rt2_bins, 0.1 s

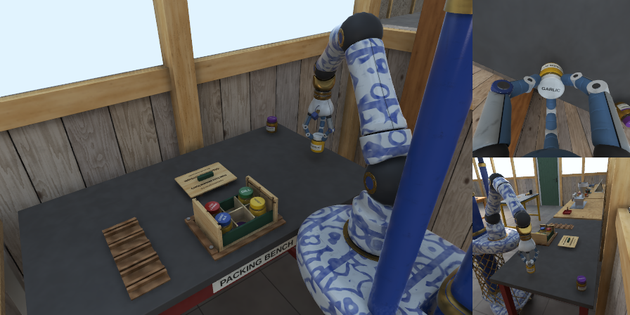R 500 -248 102, 0 0 -100, 100 1 0, 37, tips 0 -27 146, 23 13 146, -24 14 146. Base. Camera -235 567 660, 73 -45 -52, -54 -84 -5

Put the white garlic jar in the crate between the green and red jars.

0 128 128 135 128 128 128 215 128 128 128 128 128 128 128 128 128 128 128 128
